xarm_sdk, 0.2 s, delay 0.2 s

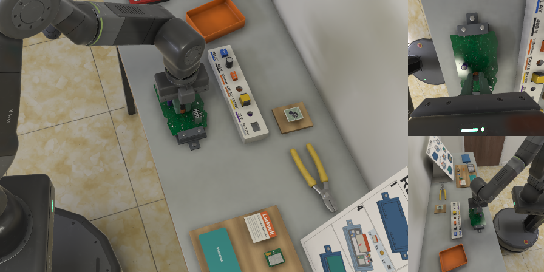R 485 239 43, 0 0 -100, 98 22 0, 13. Camera 446 -437 1091, 7 49 -87, 100 -9 3
arm.set_servo_cartesian([484.9, 238.6, 43.1, 180.0, 0.0, 102.8])
arm.set_gripper_position(101)

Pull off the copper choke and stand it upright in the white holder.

arm.set_servo_cartesian([486.9, 239.7, 54.0, 183.6, -0.1, 102.8])
arm.set_gripper_position(0)
